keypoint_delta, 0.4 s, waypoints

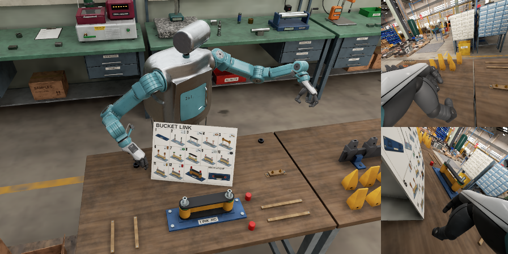R -226 1001 964, 9 99 9, 75 -1 -66, 30, tips 15 16 125, 15 77 125, 6 44 74. L 644 856 1287, -28 89 -37, -77 2 64, 28, tips 16 -17 107, 16 -77 107, 7 -43 74. Base. Camera 1118, 1 62 79, 100 -2 0

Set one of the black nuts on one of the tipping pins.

R451562600479502475475503484t500500500i500500500m500500500 L500500500496500503503499497t500500500i500500500m500500500 B500500500
